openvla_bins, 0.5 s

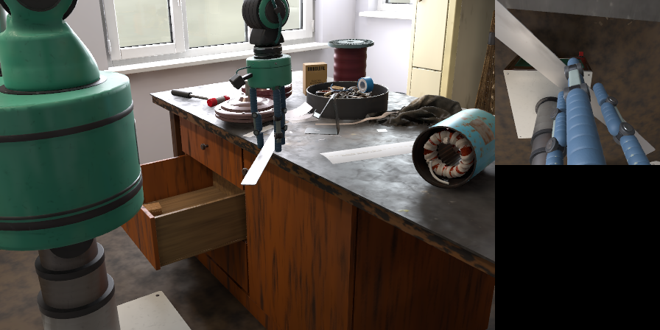R 61 -54 1175, 8 94 34, 97 0 -23, 45. Camera 883, -4 -93 -35

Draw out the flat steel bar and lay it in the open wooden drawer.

75 106 201 126 93 112 65
